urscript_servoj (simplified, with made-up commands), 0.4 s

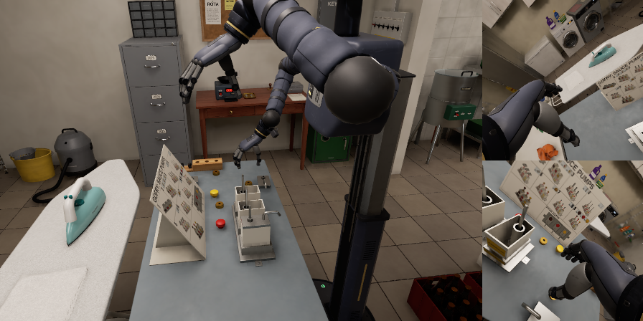R joints -5 76 -56 131 -11 -48 83, 299 -280 158, 0 0 -100, 99 13 0, 72, tips 15 3 125, 21 90 126, 4 90 125, -13 91 122, -28 93 108. L joints 111 60 -73 126 85 -97 64, 442 218 611, 0 0 -100, -100 0 0, 96, tips 15 12 123, 21 -106 124, 4 -106 125, -13 -107 122, -28 -104 102. Torso joints 935. Base. Camera 450 927 807, -9 -88 -46, -99 11 -2
right: servoj([-0.0847, 1.3211, -0.9821, 2.2877, -0.1904, -0.8401, 1.4459])
right: rq_move(64)
right: set_thumb([0.015, 0.003, 0.125])
right: set_index([0.021, 0.090, 0.126])
right: set_middle([0.004, 0.090, 0.125])
right: set_ring([-0.013, 0.091, 0.122])
right: set_little([-0.028, 0.093, 0.108])
left: servoj([1.9379, 1.0482, -1.2758, 2.1916, 1.4892, -1.6929, 1.1183])
left: rq_move(0)
left: set_thumb([0.015, 0.012, 0.123])
left: set_index([0.021, -0.106, 0.124])
left: set_middle([0.004, -0.106, 0.125])
left: set_ring([-0.013, -0.107, 0.122])
left: set_little([-0.028, -0.104, 0.102])
set_torso([0.935])
set_base([0.000, 0.000, 0.0000])

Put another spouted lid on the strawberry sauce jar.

right: servoj([-0.3331, 1.3662, -1.0028, 2.1321, -0.5950, -0.8195, 1.9461])
right: rq_move(63)
right: set_middle([0.004, 0.091, 0.125])
right: set_ring([-0.012, 0.092, 0.122])
right: set_little([-0.028, 0.093, 0.107])
